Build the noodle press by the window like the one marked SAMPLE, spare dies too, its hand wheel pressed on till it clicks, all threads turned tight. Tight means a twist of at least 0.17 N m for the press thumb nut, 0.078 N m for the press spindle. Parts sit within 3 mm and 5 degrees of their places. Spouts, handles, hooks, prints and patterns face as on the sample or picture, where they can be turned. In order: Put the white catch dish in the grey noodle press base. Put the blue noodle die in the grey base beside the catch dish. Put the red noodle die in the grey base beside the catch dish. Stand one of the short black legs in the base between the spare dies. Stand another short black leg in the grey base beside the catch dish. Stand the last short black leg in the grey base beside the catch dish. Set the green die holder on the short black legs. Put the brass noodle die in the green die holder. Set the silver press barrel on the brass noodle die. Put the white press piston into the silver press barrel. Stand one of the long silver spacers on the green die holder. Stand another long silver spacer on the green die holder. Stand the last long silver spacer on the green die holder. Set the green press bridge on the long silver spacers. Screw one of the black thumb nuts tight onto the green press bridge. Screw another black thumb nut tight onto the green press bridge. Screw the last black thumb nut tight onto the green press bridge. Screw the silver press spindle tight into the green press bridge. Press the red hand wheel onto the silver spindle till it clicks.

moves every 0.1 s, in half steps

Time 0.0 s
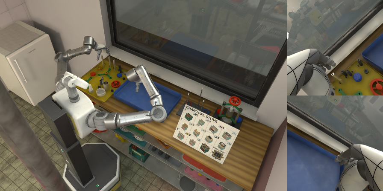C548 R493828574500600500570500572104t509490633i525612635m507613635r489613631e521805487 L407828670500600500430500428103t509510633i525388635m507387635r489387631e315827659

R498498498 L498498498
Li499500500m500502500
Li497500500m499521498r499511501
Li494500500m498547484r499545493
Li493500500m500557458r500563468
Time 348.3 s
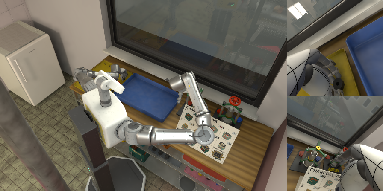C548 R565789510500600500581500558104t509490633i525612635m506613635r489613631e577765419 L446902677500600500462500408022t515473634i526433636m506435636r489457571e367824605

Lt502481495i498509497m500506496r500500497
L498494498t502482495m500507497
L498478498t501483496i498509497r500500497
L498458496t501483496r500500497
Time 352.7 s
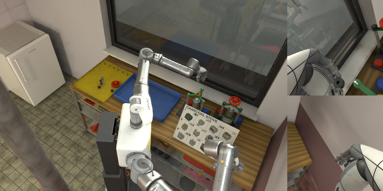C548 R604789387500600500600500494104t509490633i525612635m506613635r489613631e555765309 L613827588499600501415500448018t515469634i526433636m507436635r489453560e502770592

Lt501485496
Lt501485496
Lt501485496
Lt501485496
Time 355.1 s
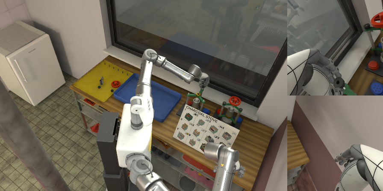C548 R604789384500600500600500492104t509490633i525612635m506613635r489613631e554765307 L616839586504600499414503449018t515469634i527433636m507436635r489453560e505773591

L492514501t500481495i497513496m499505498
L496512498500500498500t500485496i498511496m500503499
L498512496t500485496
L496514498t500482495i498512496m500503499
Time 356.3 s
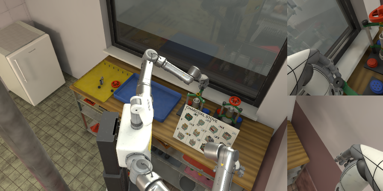C548 R604789384500600500600500492104t509490633i525612635m506613635r489613631e554765307 L616843586501600500412500453019t515469634i527432636m507436635r489453560e507769591

L494496497502560502500i500499500m500499500
L494498497500568500500t500500499e496480496
L494498497498572500500t500500499
L496496500500572500500m500501500e519482494
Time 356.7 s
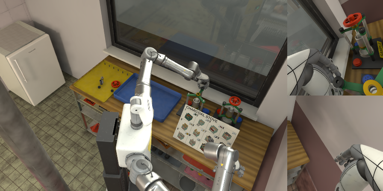C548 R604789384500600500600500492104t509490633i525612635m506613635r489613631e554765307 L616843586500600500400500499022t515469634i527429636m507433636r489453560e506765590

L496496500500570498500
L496496498500570500500t500499500
L494498495500580502500t500498501i498504499r500503511
L494498495500598502500t500497501m500498500r500502508
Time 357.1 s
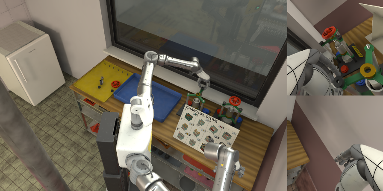C548 R604789384500600500600500492104t509490633i525612635m506613635r489613631e554765307 L617842586500600500413500550022t515469634i527428637m507433636r489454563e510779592

L495498493500610500500m500498499r500501506
L497498494500616500500t500499500i499507498r500501503
L497498494502606500500t500502499i499504498m501498498
L497496494502584502500t499506499i499500498m501494499
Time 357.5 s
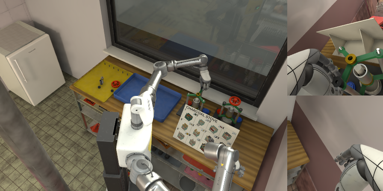C548 R604789384500600500600500492104t509490633i525612635m506613635r489613631e554765307 L617843585501600499474501597022t515469635i526430636m507431635r489457571e530797587

L494494497502546502500t499506499i499498499m501493499
L494494501502496502500i500497499m500496500
L494498503502452502500t500501500i501497501m500500501e454488517
L494498501502420500500
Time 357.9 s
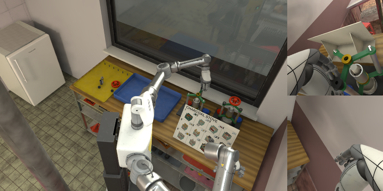C548 R604789384500600500600500492104t509490633i525612635m506613635r489613631e554765307 L617843585500600499479500598032t514474634i525427634m507425635r489457571e532797586

L494496501502402500500
Re504506502 L494496499500394498500t500499500e398428527
L498494500500396498500
L498494498500402498500
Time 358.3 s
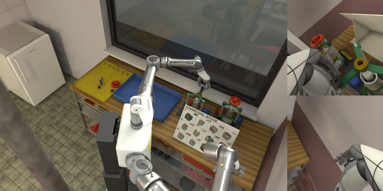C548 R604789384500600500600500492104t509490633i525612635m506613635r489613631e554766307 L616843586498600500419499559031t515473634i526425636m507426635r489457571e512783592

L498494498500412496500e478346479
L499498494500430496500
L497498492500446496500e542356446
L497498492500454498500e537402456
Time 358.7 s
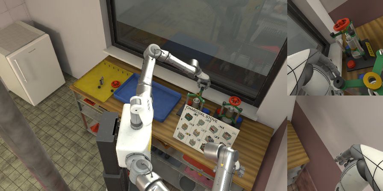C548 R604789384500600500600500492104t509490633i525612635m506613635r489613631e554766307 L617843586499600500400499510031t515473634i526426635m507426635r489457571e513752585

L493496493498456498500e507470487
L493500493498442500500e480536520
L494498497500420498500
L496496500500404498500e481628546
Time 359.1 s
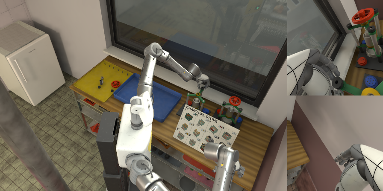C548 R604789384500600500600500492104t509490633i525612635m506613635r489613631e554765307 L616843585499600500403499475031t515473634i526426635m507426635r489457571e512754586

L496494500500398498500
L497496494500398500500
L497498492502398502500e574636502
L499498492502408502500t500497500i500504500m499504500e584596487
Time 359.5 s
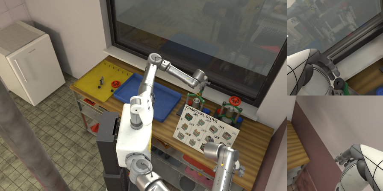C548 R604789384500600500600500492104t509490633i525612635m506613635r489613631e554765307 L616842586501600499454500411031t515473634i526426635m507426635r489457571e518783591

L499498492502428502500t501496500i500505500m499505500
L494498495t500499500i500505500m500505500
L494496497500510502500t500498499i499501499m500500499
L494498501500552502500t501492498i499503499m500503498r500499498
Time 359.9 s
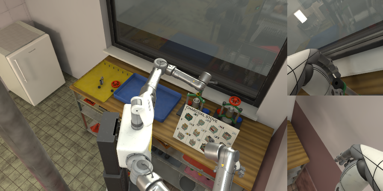C548 R604789384500600500600500492104t509490633i525612635m506613635r489613631e554766307 L617842585501600500479500402024t515471634i526431635m507430635r489457571e525789589

L494498501500582500500t501489498i499504499m500504498r500500497
L494496501500598500500t501488498i500505499m500505499r500500497
L496496500500604500500t501487497r500500497
L498496500500602498500t501488497i499506498m500504499r500500497
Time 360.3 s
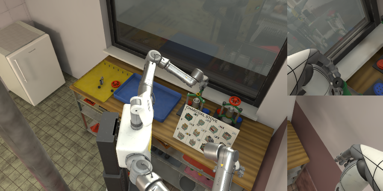C548 R604789384500600500600500492104t509490633i525612635m506613635r489613631e554766307 L616843585499600500424500435021t515468634i526431635m507432634r489456568e512769590

L498498500498596498500t501487497i499508498m500505498r500500497e498382468
L496498500498588500500t501487497r500499497
L498496500498574498500t501488497r500499497
L498496502500564498500t501488497m500506498r500499497
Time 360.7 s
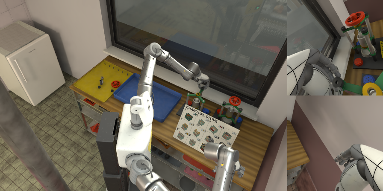C548 R604789384500600500600500492104t509490633i525612635m506613635r489613631e554765307 L616843585499600500400499493020t515468634i526431635m507432634r489455564e512752585

L496496502500560498500t501487497r500499497
L496498500500564500500t501487497i498508498
L498496498500572500500t501488497r500499499
L498496498498580502500t501488497r500499499
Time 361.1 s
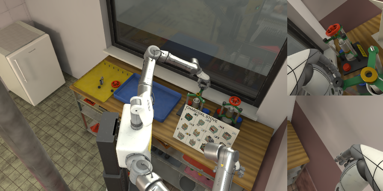C548 R604789384500600500600500492104t509490633i525612635m506613635r489613631e554765307 L617843586500600501408500539020t516468634i526431635m507432634r489454561e511763589

L496496498498592502500t501488497m499505499
L496498498500600500500t501489497
L496498496500604500500t501491497i498508497m500505498
L496498496500602502500t500494498i499505498m500504498
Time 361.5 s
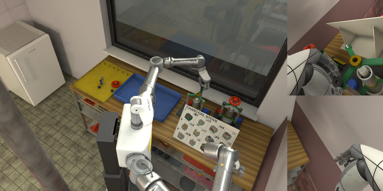C548 R604789384500600500600500492104t509490633i525612635m506613635r489613631e554765307 L617842586501600500454500589020t516467634i526430636m506432635r489454560e523790590

L496498496500584502500t500498500i500502500m500501500
L496496496500562502500t500499500i500500501m500499500
L494496497502534502500t500499500i500499500
Lt500500499i500499500m500499500
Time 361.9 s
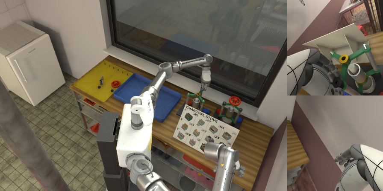C548 R604789384500600500600500492104t509490633i525612635m506613635r489613631e554765307 L617842585501600499498501600023t515469634i526429636m506431635r489454560e538796584

Li500498500m500499500
Lt500502500i500497500m500497500
Lt499504500i500496500m500495500
L496496498500496500500
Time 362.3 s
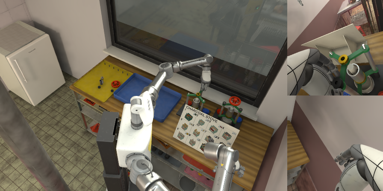C548 R604789384500600500600500492104t509490633i525612635m506613635r489613631e554765307 L616843585500600500499500600026t515470634i526427636m506428635r489454560e538796584

L498496498500480500500t500502500r500501504
L498498498500458500500i500500499r500503507e460488516
L496498500500430500500r500503507
L494496499500408498500i500501500r500501506
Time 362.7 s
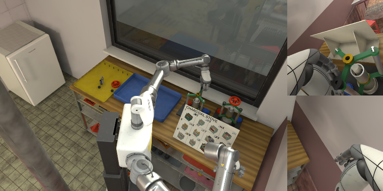C548 R604789384499600500600501492104t509490633i525612635m506613635r489613631e554765307 L617843585499600500470499595032t515473634i526425635m506425635r489457566e529793588

L494496499500400498500r500500504e405422526
L496494498500400498500r500500503
L498496498500404498500
L498498496500410496500
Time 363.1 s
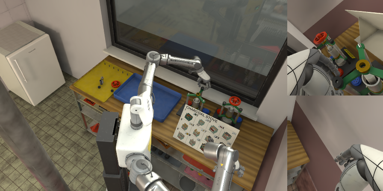C548 R604789384500600500600500492104t509490633i525612635m506613635r489613631e554766307 L616843586498600501415498552031t515473634i526426636m506425635r489457571e512772591

L498498496500422496500
L496496496498434496500
L496496498498440498500
L494498495500440498500
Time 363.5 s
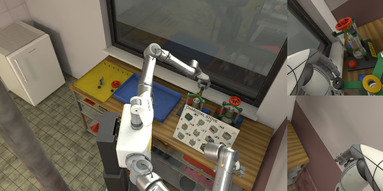C548 R604789384500600500600500492104t509490633i525612635m506613635r489613631e554766307 L616843586499600500400499503031t515473634i526426636m506425635r489457571e512753585

L494498495500434498500
L496498496500426498500
L498496498500416498500
L498496500500406498500e504640539
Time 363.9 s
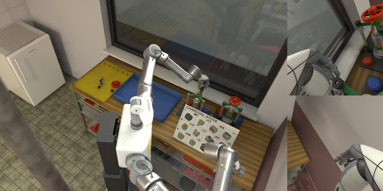C548 R604789384500600500600500492104t509490633i525612635m506613635r489613631e554766307 L616843585499600500412499452031t515473634i526426636m506425635r489457571e511760588

L496498500500400498500
L498498496500398500500
L497500492502410502500t500498500i500505500m501503500
L497498490502430504500t501496501i500506500m501505500
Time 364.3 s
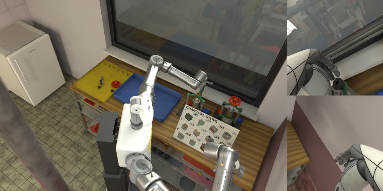C548 R604789384500600500600500492104t509490633i525612635m506613635r489613631e554765307 L616843586501600499464500407030t515473634i526427636m506426635r489457571e520787590

L497498494502466502500
L496498498500512502500t501496500m500504500
L494498499500552502500i499503499m500501499
L494496501500584500500t500492498i499505499m499503499r500500498
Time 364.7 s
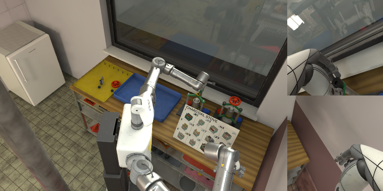C548 R604789384500600500600500492104t509490633i525612635m506613635r489613631e554765307 L616843585500600500463500407022t515469634i526431636m507430635r489457571e521787590

L496498502500600500500t501487496i499508498m499505498r500500497e435386503
L496496500500606500500t501487496r500500497
L496496498500598500500t501486496i499509497m500505498r500500497
L498496498498586500500t501487496r500500497
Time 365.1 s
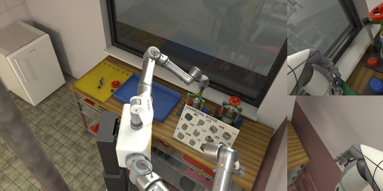C548 R604789384500600500600500492104t509490633i525612635m506613635r489613631e554765307 L616843585499600501411500455019t516467634i526431636m506432634r489457567e511760588

L498496500498576500500t500488497i498510497m500506498r500500497
L496494500498568498500t500487497r500499497
L496494500500560498500t501487497i498509498r500499497
L496496500500554498500t501486497r500499497
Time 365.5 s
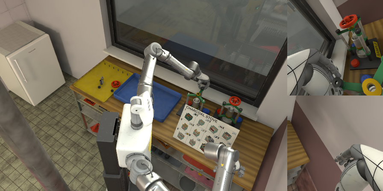C548 R604789384500600500600500492104t509490633i525612635m506613635r489613631e554765307 L616843585500600500400500504019t515469634i526433635m506433634r489456563e512752585

L496496500500554500500t500487497i498508498m500504499e480596534
L496496502500566500500t500489497i499507498m500503499r500499498
L494496501500584500500t500491498i499505499m500501500r500498499
L496496500500598502500t500495499i499505499m500501500
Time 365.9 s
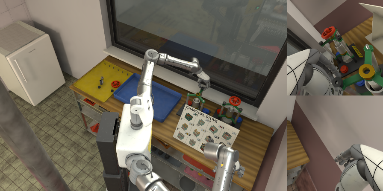C548 R604789384500600500600500492104t509490633i525612635m506613635r489613631e554765307 L616843585501600501413500549020t516468634i526431636m506432635r489454561e510775591

L498498496500606502500t499498499i499505498m500501499r500500502
L499498494500608502500t499499499i499505498r500501503
L498498496500608502500t499499500r500502504e623556461
L496496496502596502500t500499500i500502500m500501500r500500501
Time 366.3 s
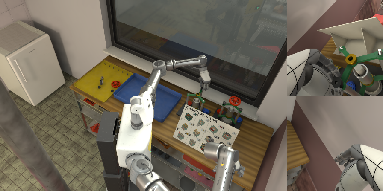C548 R604789384500600500600500492104t509490633i525612635m506613635r489613631e554765307 L617843585501600499472501596021t515469634i526431636m506431635r489455564e529795587

L496494496502574502500t500499500i500500501m500500501r500499498
Lt500499500i500499501m500499501
L496496498502490504500t500499500i500498500m500498500
L494498499502448502500t500500499m500498500r500500499
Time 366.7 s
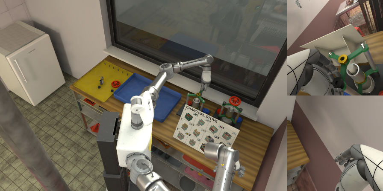C548 R604789384500600500600500492104t509490633i525612635m506613635r489613631e554765307 L617843585501600499499501600024t515471635i526430637m506431635r489454562e538797584

L494498501502416500500i500498500m500498500e414468535
L494496499500400500500t499504500i500495500m500495500
L494494499500394500500t499504500i499495499m500496500r500501505
L496494500500394498500t500502500i499497499r500502507
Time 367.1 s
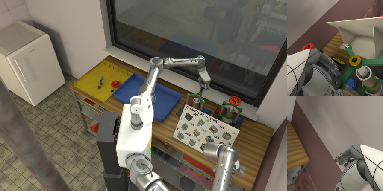C548 R604789384500600500600500492104t509490633i525612635m506613635r489613631e554765307 L616843585499600501437499578031t515473634i526426636m506426635r489455562e518786591

L498496498500396498500r500502507e442366496
L498498496498406498500r500501505
L496498496498424496500i500501500
L496498498500438496500r500500502
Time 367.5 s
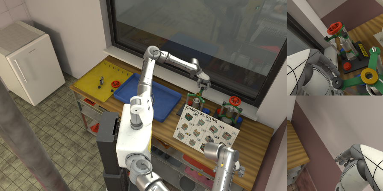C548 R604789384500600500600500492104t509490633i525612635m506613635r489613631e554766307 L616843586499600500402499522032t515473634i525425635m506425635r489457570e511759587

L496496496500444498500e508452483
L494498495500440500500e498490498
L494498495500432498500
L496498498500426496500
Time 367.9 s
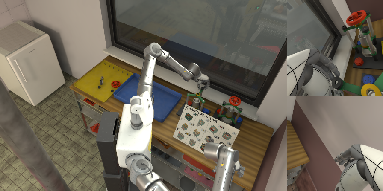C548 R604789384500600500600500492104t509490633i525612635m506613635r489613631e554765307 L616843585498600500401499484031t515473634i525426635m506425635r489456571e512753585

L498496498500416498500e497600532
L498496500500404498500
L496496498500398500500
L496498496500396500500i500501500m500501500
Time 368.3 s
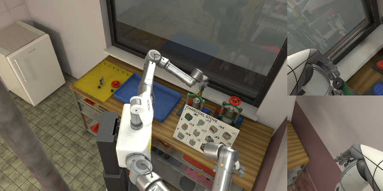C548 R604789384500600500600500492104t509490633i525612635m506613635r489613631e554766307 L616843586501600499438500422031t515473634i525426635m506425635r489456571e514776591

L499498494502412502500t501496500i500505500m500505500
L497498492502434504500
L497498494502478502500t501496500i500505500m500505500
L494498497500524502500t500499500i500501500m500500499
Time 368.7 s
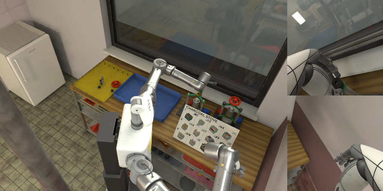C548 R604789384500600500600500492104t509490633i525612635m506613635r489613631e554765307 L617843585501600500478501402024t515470634i526430636m506430636r489456571e525791589

L494498501500564502500t500494499i500502499m500502499r500500498
L494498499500590500500t501489497i499505498m500504498r500500497e435406509
L496498500500602500500t501488496i499506498m500505498r500500497
L498496498500606500500t501487496i499508498m500506498r500500497
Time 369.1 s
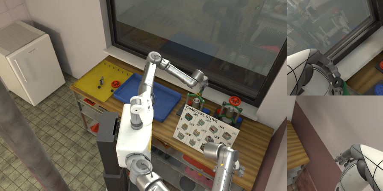C548 R604789384500600500600500492104t509490633i525612635m506613635r489613631e554766307 L616843585500600501429500430021t516468633i526430635m506431634r489456568e513773591

L498496498498596500500t500489497r500500497
L498496496498582500500t500489498r500500497
L496496498498572498500t500489497r500499497
L496494500498566498500t500489497r500499497
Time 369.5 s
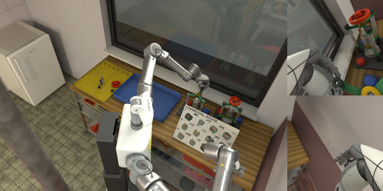C548 R604789384500600500600500492104t509490633i525612635m506613635r489613631e554766307 L616843585499600500401499485020t516468634i526431635m506432634r489456565e512751584

L496494500500558498500t500488497r500499497
L496496498500556498500t500488497r500499497
L496496498500558500500t500488497
L496496500500574502500t501487497m500504499r500499499
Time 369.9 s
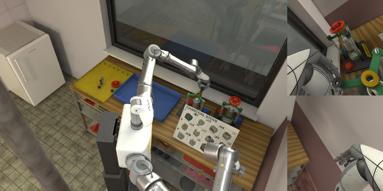C548 R604789384500600500600500492104t509490633i525612635m506613635r489613631e554766307 L617843585500600501404500527020t515469634i526432635m506433634r489455561e511760588

L496496500500592502500t501487497r500499499
L496496498500602500500t500488497m500505498
L498496496500606500500t500489497
L497496494500608502500t500489497
